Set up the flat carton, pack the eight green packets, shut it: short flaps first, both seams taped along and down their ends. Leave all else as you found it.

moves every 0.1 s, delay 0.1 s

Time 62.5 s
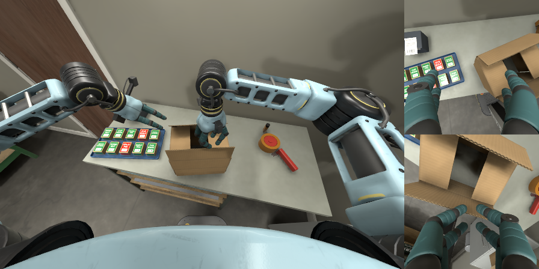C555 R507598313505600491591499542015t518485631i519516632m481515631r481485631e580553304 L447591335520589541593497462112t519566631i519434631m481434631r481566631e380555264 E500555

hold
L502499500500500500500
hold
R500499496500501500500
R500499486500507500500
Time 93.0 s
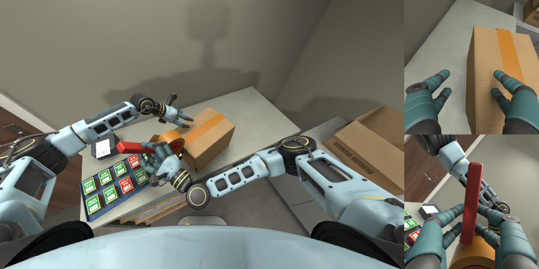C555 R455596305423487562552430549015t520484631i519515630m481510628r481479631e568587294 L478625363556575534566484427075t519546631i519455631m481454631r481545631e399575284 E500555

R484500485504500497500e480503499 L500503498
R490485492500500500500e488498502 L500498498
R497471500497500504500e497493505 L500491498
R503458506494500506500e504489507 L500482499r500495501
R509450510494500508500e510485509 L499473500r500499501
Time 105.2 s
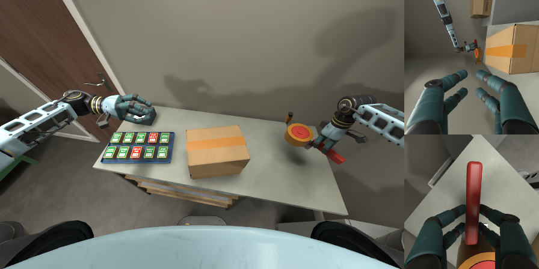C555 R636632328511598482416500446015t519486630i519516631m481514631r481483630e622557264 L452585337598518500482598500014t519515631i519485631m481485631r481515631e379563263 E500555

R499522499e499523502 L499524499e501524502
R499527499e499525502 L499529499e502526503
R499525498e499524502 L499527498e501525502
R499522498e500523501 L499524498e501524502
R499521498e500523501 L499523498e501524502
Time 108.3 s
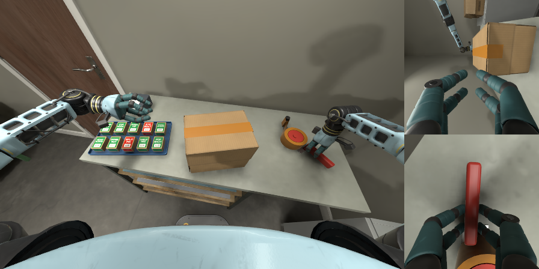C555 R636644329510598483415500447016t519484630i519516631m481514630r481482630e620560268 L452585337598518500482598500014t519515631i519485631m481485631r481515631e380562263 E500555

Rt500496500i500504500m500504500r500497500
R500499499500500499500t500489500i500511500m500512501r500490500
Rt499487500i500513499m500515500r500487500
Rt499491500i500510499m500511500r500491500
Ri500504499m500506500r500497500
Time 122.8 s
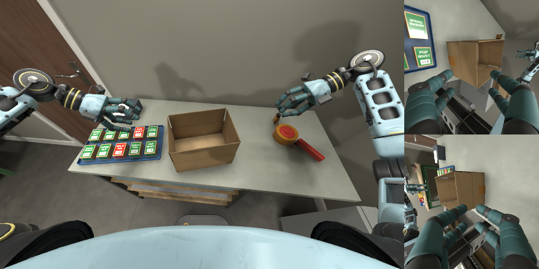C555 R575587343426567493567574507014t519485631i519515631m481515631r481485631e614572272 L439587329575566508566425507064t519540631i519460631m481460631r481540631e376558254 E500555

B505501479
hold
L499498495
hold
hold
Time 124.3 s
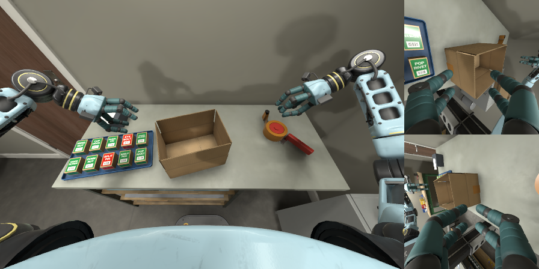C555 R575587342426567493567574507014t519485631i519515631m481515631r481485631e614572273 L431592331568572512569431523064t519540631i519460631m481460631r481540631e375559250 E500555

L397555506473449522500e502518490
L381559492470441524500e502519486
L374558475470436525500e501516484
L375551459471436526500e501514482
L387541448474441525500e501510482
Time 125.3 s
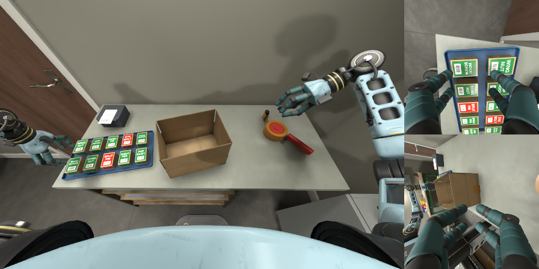C555 R575587342426567493567574507014t519485631i519515631m481515631r481485631e614572273 L354626313502600501485499599064t519540631i519460631m481460631r481540631e376568240 E500555

hold
L500499498
hold
L500499499500498501500i500501500r500499500
L500499504500489500500
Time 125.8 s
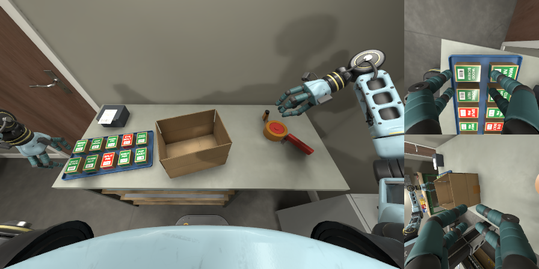C555 R575587342426567493567574507014t519485631i519515631m481515631r481485631e614572273 L353626312500600500483500599064t519540631i519460631m481460631r481540631e376568239 E500555

L500499509500478500500
L499499514500469500500
L498499517500464501500
L498499518500461501500
L498499518501460501500e508515523
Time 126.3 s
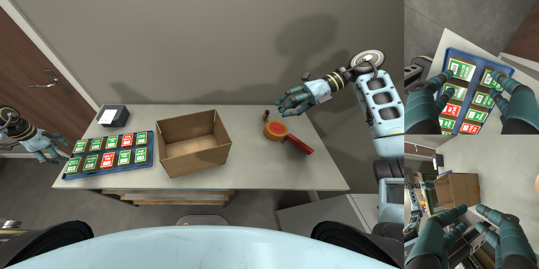C555 R575587342426567493567574507014t519485631i519515631m481515631r481485631e614572273 L352626318500600499444500583063t519540631i519460631m481460631r481540631e377569246 E500555

L499499518501460500500
L499499518501460500500
L499499518500460500500
L499499518500460501500
L499499519500460501500
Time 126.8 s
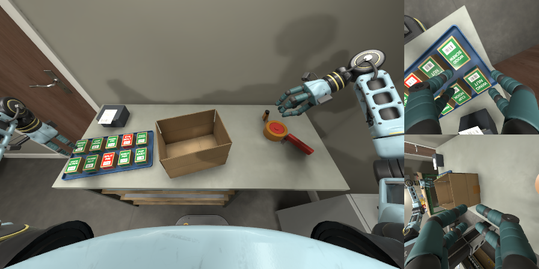C555 R575587342426567493567574507014t519485631i519515631m481515631r481485631e614572273 L351626326500600500409500542063t519540631i519460631m481460631r481540631e380573254 E500555

L499499519500461501500
L499499517500463501500
L499499515501466501500
L499499510501477501500
L500499504501488500500
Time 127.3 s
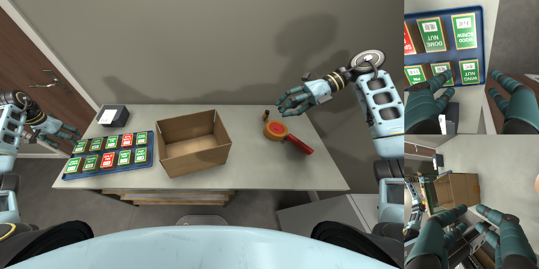C555 R575587342426567493567574507014t519485631i519515631m481515631r481485631e614572273 L350626334500600500401499486063t519540631i519461631m481460631r481540631e385575265 E500555

hold
L500499499500499500500
hold
hold
hold
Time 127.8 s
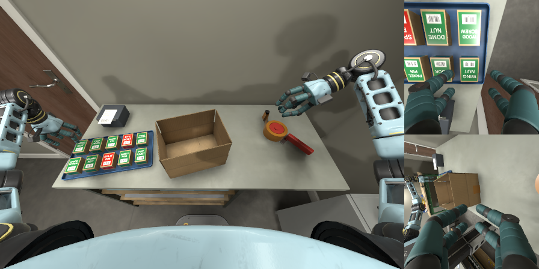C555 R575587342426567493567574507014t519485631i519515631m481515631r481485631e614572273 L350626334500600500401500483063t519540631i519461631m481460631r481540631e385575266 E500555

L501512499t500497500i500504500m500504500r500496500
L502524498501500500500t500490499i500515498m500515498r500485498
L502532498t500496500i500506500m500506500r500494500
L502534498t500500501i500499500m500499500r500501500
L501533499t500504501
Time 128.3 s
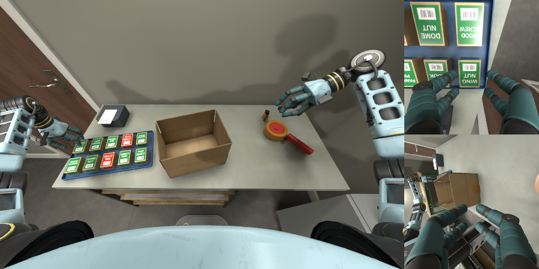C555 R575587342426567493567574507014t519485631i519515631m481515631r481485631e614572273 L350636334500600500401500483050t519535631i519468631m481468631r481532631e387577266 E500555

L501530499
L501520499
hold
hold
hold
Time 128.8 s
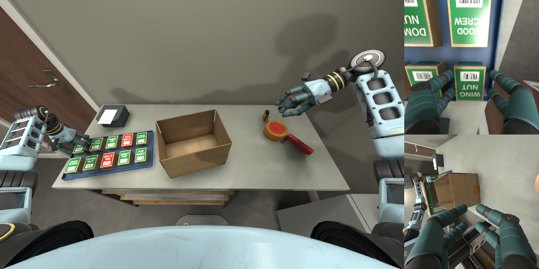C555 R575587342426567493567574507014t519485631i519515631m481515631r481485631e614572273 L350644334500600500401500483057t519537631i519464631m481463631r481537631e389579268 E500555

hold
hold
hold
L501499499500499500500
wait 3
Lt500490500i500505500m500505500r500495500
hold
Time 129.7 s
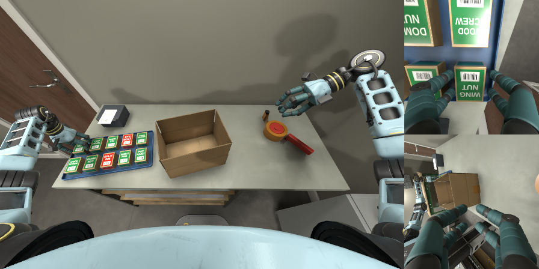C555 R575587342426567493567574507014t519485631i519515631m481515631r481485631e614572273 L350644334500600500402500482057t519537631i519464631m481463631r481537631e389579268 E500555

Lt500495500i500505500m500505500r500495500
Lt500499500i500505500m500505500r500495500
Li500500499m500499500r500495500
Li500501500m500501500r500498500
Lt500495499i500506499m500506499r500495499
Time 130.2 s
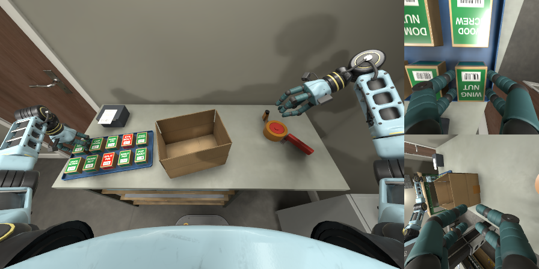C555 R575587342426567493567574507014t519485631i519515631m481515631r481485631e614572273 L350644334500600500402500482048t519531632i519467631m481466631r481531631e389579268 E500555

Lt500492498i500512498m500513498r500491498
Lt500490497i500516497m500516497r500487497
hold
R506498500500501498500 L501489498t500491498m500514497
R517494503500503495500e503488503 L503472498500501500500e496497495
R515490507500505492500e504483504 L517457498500505500500
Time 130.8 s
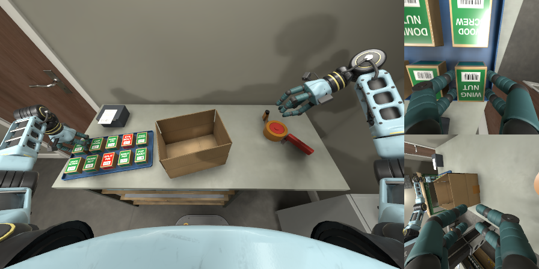C555 R576587342427568493568573506014t519485631i519515631m481515631r481485631e614572273 L351642334500600500402500482045t519529631i519468631m481468631r481529631e389579268 E500555

R500486510501507489500 L541450497500512500500
R481486510501507488500 L566450496500518500500
R469488508501506490500 L583451494500523500500
R471492505501504494500 L592453494500526499500e489487488
R482496503 L596454494499527499500e488475498
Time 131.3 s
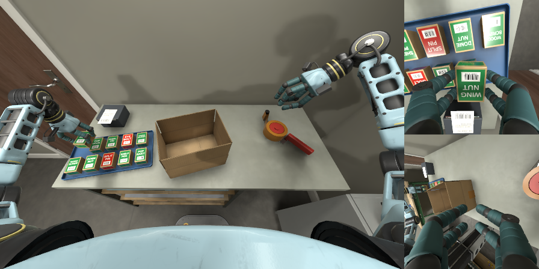C555 R571582347438578500578562500014t519485631i519515631m481515631r481485631e614567276 L376620334498600501400498507045t519529631i519468631m481468631r481529631e383578258 E500555

L598455493499527498500e491470510
L598455491498527498500e498474521
L597454492499527498500e506477533
L596454492499527498500e512478541
L597460495499527498500e519475549
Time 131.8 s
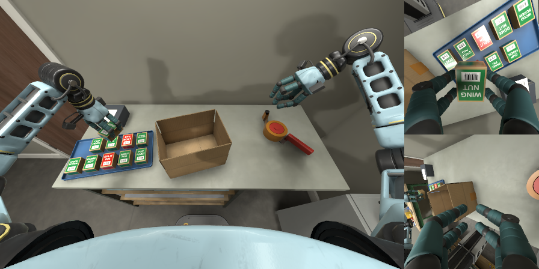C555 R569582348438579500579562500014t519485631i519515631m481515631r481485631e613567277 L413603332499600501409498541045t519529631i519468631m481468631r481529631e381569263 E500555

L599469499499527499500e529474556
L601480504499527499500e538470559
L604489507500527499500e549469560
L605495509500527499500e560471558
L605498510500527500500
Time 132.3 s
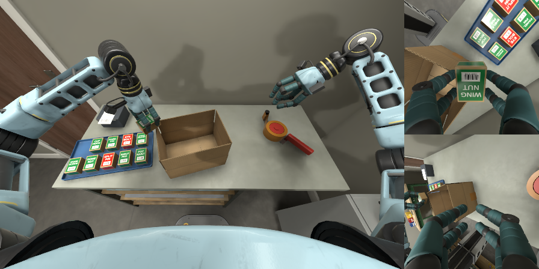C555 R569582348438579500579562500014t519485631i519515631m481515631r481485631e613567277 L459594334499600500434500575045t519529631i519468631m481468631r481529631e399556290 E500555

L604498510501527500500
L603499510501527499500
L594499508501524499500
L581499507501521499500
L558499504501515499500
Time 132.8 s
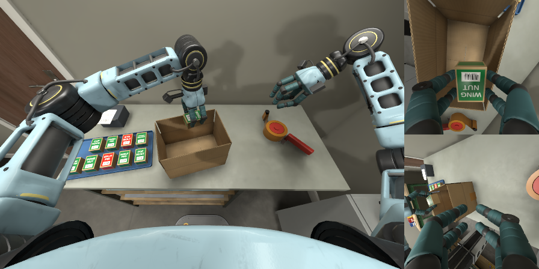C555 R568582347438579500579562500014t519485631i519515631m481515631r481485631e612567276 L499593338498600499465500594045t519529631i519468631m481468631r481529631e432552305 E500555

L533499501
hold
hold
R498499498
hold
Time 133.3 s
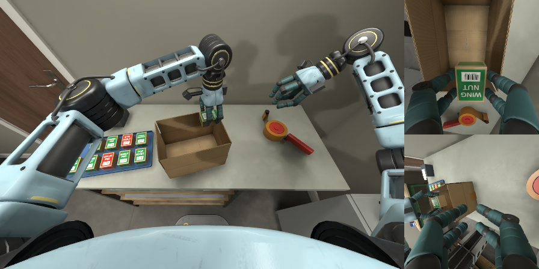C555 R568581347438579500579562500014t519485631i519515631m481515631r481485631e613567277 L508593339499600500472500596045t519529631i519468631m481468631r481529631e440551306 E500555

hold
hold
L498499499
hold
L497499499
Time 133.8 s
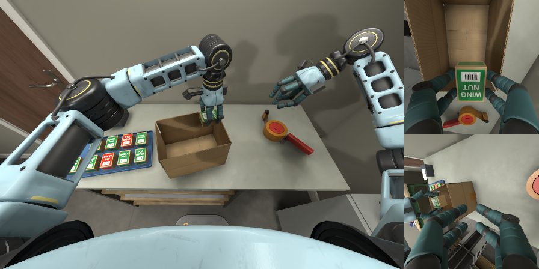C555 R568582347438579500579562500014t519485631i519515631m481515631r481485631e613567276 L508593339499600500472500596045t519529631i519468631m481468631r481529631e440551306 E500555

hold
hold
hold
L498515500500500499500
L497532501
L497553501
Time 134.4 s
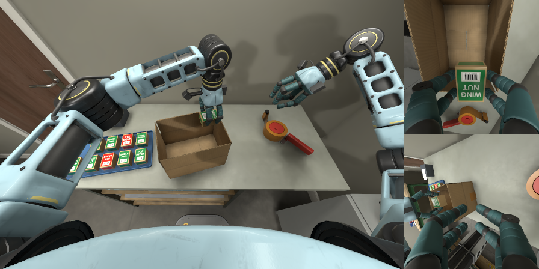C555 R568581347438579500579562500014t519485631i519515631m481515631r481485631e613567276 L507594339500600500472500596045t519529631i519468631m481468631r481529631e439551306 E500555

L497566500
L498574500
L499576499
L499571498
L499562498
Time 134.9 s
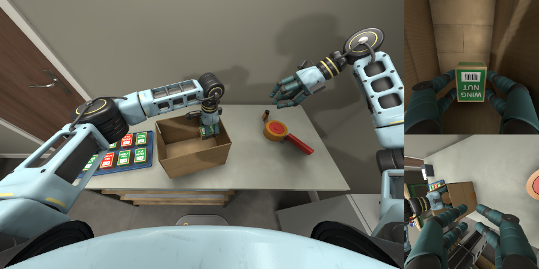C555 R568581347438579500579562500014t519485631i519515631m481515631r481485631e613567276 L507622340500600500472500596045t519529631i519468631m481468631r481529631e439563304 E500555

L499549498
L499536498
L499521498
L499510499
hold
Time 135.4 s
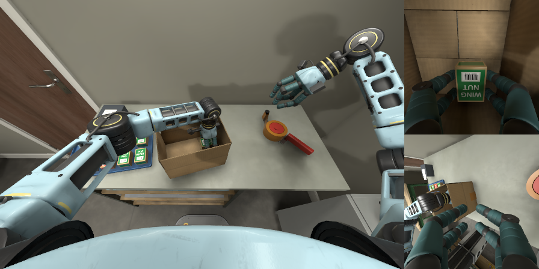C555 R568582347438579500579562500014t519485631i519515631m481515631r481485631e613567276 L507642340500600500472500596045t519529631i519468631m481468631r481529631e442572301 E500555

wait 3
Lt500494499i500511498m500510498r500491498
Lt500498500i500504500m500504500r500497500
Lt500501500i500499500m500499500r500501500
Lt500503500i500497500m500497500r500503500
Lt500505500i500495500m500495500r500505500
Lt500507500i500494500m500494500r500507500
Lt500505500i500496500m500496500r500505500
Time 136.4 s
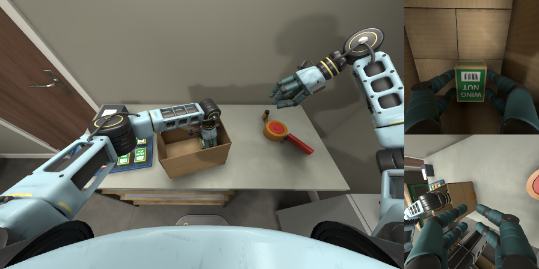C555 R568582347438579500579562500014t519485631i519515631m481515631r481485631e613567277 L507643340500600500472500596052t519533631i519465631m481465631r481533631e442572302 E500555

Li500499500m500499500
L499496498
L499480498
L499460499
L499438499
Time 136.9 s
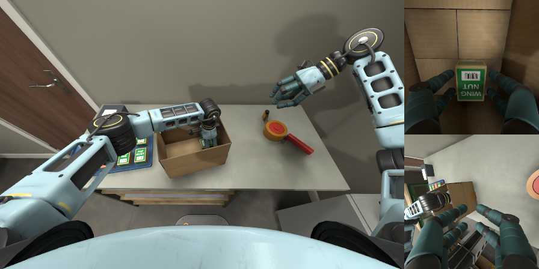C555 R568581347438579500579562500014t519485631i519515631m481515631r481485631e613567276 L507641340500600500472500596059t519537631i519462631m481462631r481537631e442572302 E500555

L498422499
L498413498
L495412498
L480426494499495500500
L459446488499490500500
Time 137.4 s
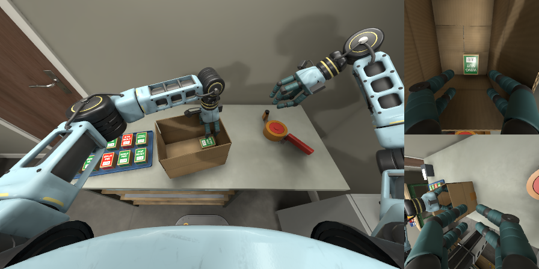C555 R568581347438578500578562500014t519485631i519515631m481515631r481485631e613567276 L507610340501600501472499596059t519537631i519462631m481462631r481537631e438559305 E500555

L433468482499483500500
L413485477499477500500
L401495474499474501500
L397499471499472501500
L397500471499472501500
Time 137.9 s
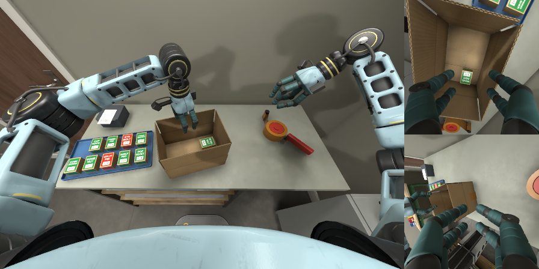C555 R568581347438578500578562500014t519485631i519515631m481515631r481485631e613567276 L476596332501600501447500585059t519537631i519462631m481462631r481537631e405555295 E500555

L397501471498472501500
L397506473498472501500
L397511475498472501500
L398521478499472501500
L399528481499472501500
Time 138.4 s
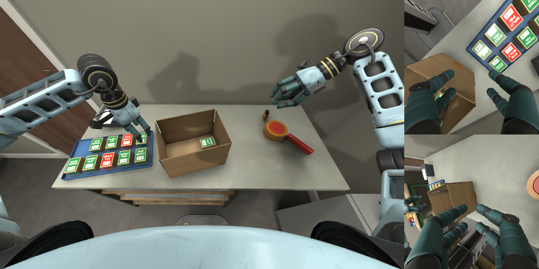C555 R569581347438578500578562500014t519485631i519515631m481515631r481485631e613567277 L434598322501600501418501557059t519537631i519462631m481462631r481537631e378553264 E500555

L400534483499472501500
L400536484499472501500
L400536484500472501500
L400536484500472502500
L401535484500473502500
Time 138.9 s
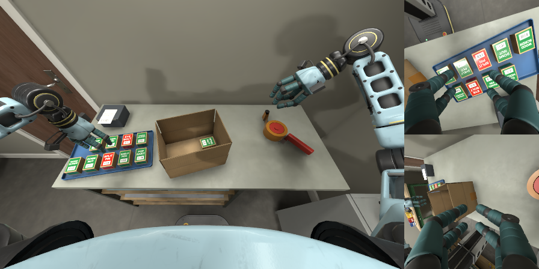C555 R569581348438579500579562500014t519485631i519515631m481515631r481485631e613567277 L393613316502600500402502519059t519537631i519462631m481462631r481537631e373548241 E500555

L405534485500474502500
L416530486500477502500
L432524489500481502500
L457515492500488502500
L478507495
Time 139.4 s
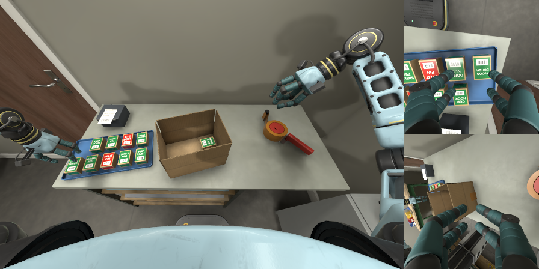C555 R569581348438579500579562500014t519485631i519515631m481515631r481485631e613567277 L358625311502600500401502486059t519537631i519462631m481462631r481537631e373548240 E500555

hold
hold
hold
hold
hold
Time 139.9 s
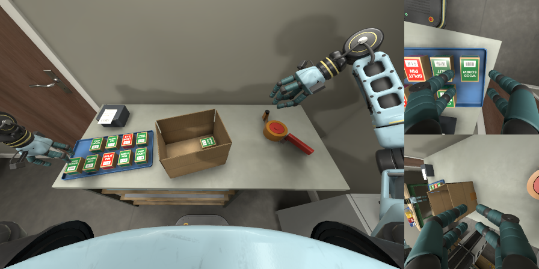C555 R569581348438579500579562500014t519485631i519515631m481515631r481485631e613567277 L354627311500600500401500483059t519537631i519462631m481462631r481537631e373548240 E500555

hold
L502500499
hold
hold
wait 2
L501511498500499500500
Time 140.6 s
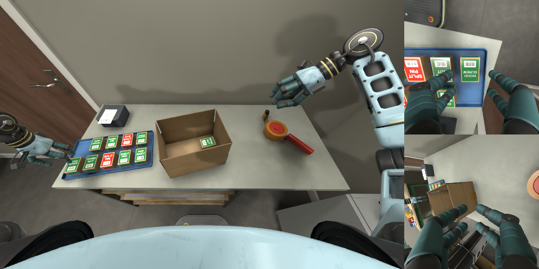C555 R569581348438579500579562500014t519485631i519515631m481515631r481485631e613567277 L355627311500600500401500483059t519537631i519462631m481462631r481537631e373548240 E500555

L502524498
L502532497501499500500
L502533498
L501531498
L501528499
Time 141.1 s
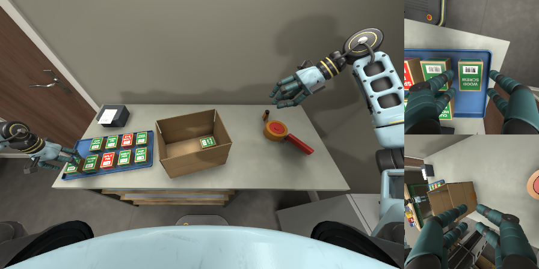C555 R569581348438579500579562500014t519485631i519515631m481515631r481485631e613567277 L355637310501600500402501482059t519537631i519462631m481462631r481537631e373550242 E500555

L500518499
hold
L500502499
hold
hold
Lt500495500i500506500m500506500r500495500
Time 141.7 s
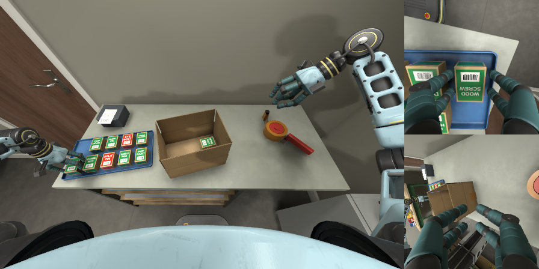C555 R569581348438579500579562500014t519485631i519515631m481515631r481485631e613567277 L355644310500600501402500482059t519537631i519462631m481462631r481537631e374553244 E500555

Li500511500m500511500
Lt500495500i500506500m500506500r500495500
Lt500495500i500505500m500499500r500495500
Lt500499500i500501499m500501499r500499500
Lt500497500i500507499m500508499r500494500
Lt500494499i500513498m500514498r500490499
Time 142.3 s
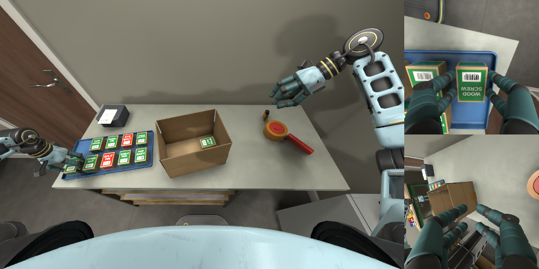C555 R569581348438579500579562500014t519485631i519515631m481515631r481485631e613567277 L355644310500600501402500482048t519532631i519468631m481467631r481532631e374553244 E500555

Lt500491498i500516496m500515497r500487497
L501496499i500514497m500513497r500487497
L502482499
L507465500500502500500
L527454503500509500500
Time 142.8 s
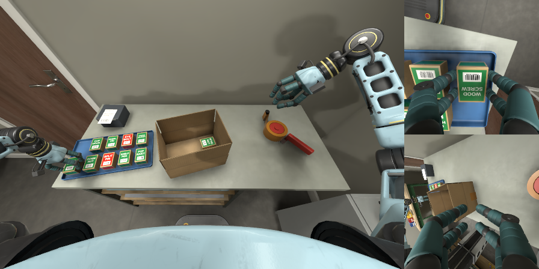C555 R569581347438579500579562500014t519485631i519515631m481515631r481485631e613567277 L356639310500600500402500483045t519531631i519470631m481470631r481531631e374551242 E500555

L551450506500516500500
L573450509500523500500
L585451511500527500500
L591453512500530500500
L593454512500530500500
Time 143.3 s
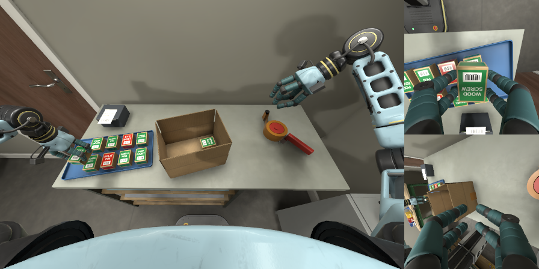C555 R569581348438579500579562500014t519485631i519515631m481515631r481485631e613567277 L380621314500600501400499509045t519531631i519470631m481470631r481531631e373547239 E500555

L593454512499530499500
Re499500501 L593453512499530499500e507511546
L593453512500531499500
L593454512500531500500
L595463514500531500500
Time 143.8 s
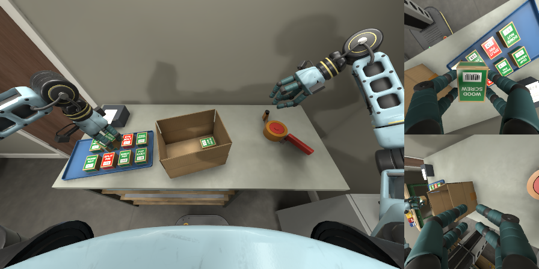C555 R569582348438579500579562500014t519485631i519515631m481515631r481485631e613567277 L422600320500600501416499554045t519531631i519470631m481470631r481531631e377552259 E500555

L597473517500531499500
L599484520500530499500e554505579
L600492522500530499500e564502574
L599497523500530499500
L595498522501528499500
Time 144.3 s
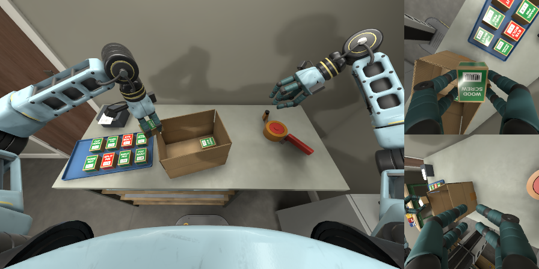C555 R569582347438579500579562500014t519485631i519515631m481515631r481485631e613567277 L459593328500600500444500583045t519531631i519470631m481470631r481531631e393554285 E500555

L582499518501525499500
L565499514501520499500
L541500508501512499500
L519500503501506499500
L505500500
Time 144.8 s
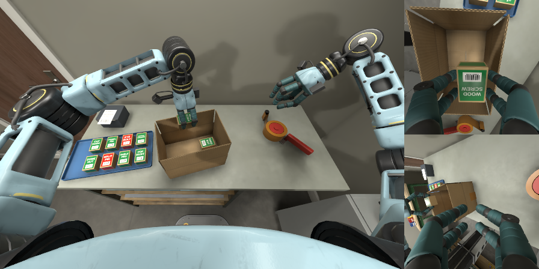C555 R568582347438579500579562500014t519485631i519515631m481515631r481485631e612567276 L487593335499600500471500596045t519531631i519470631m481470631r481531631e420553302 E500555

hold
L499499499
hold
hold
hold
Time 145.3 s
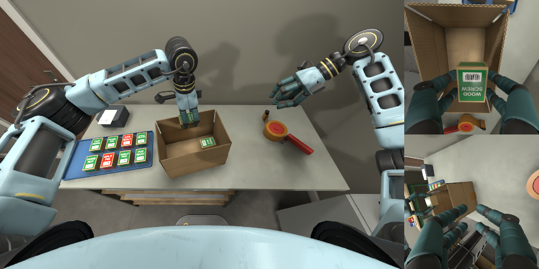C555 R569582347438579500579562500014t519485631i519515631m481515631r481485631e613567276 L488593335500600500472500596045t519531631i519470631m481470631r481531631e420553302 E500555

L498499499
hold
hold
hold
L499516497
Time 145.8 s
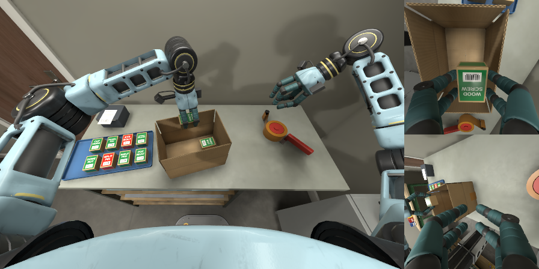C555 R569582347438579500579562500014t519485631i519515631m481515631r481485631e613567276 L488593335500600500472500596045t519531631i519470631m481470631r481531631e420553302 E500555

L499535495
L499556495
L498569497
L498576498
L499578498
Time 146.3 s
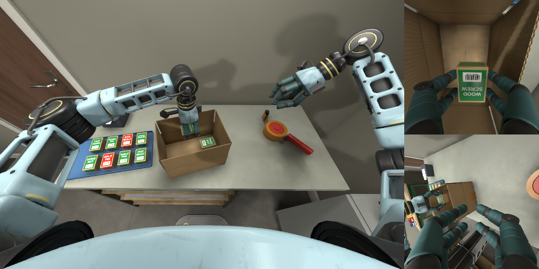C555 R569582347438579500579562500014t519485631i519515631m481515631r481485631e613567276 L488616335500600500472500596045t519531631i519470631m481470631r481531631e419563300 E500555

L499572498
L499563498
L499549498
L499537498
L499522498
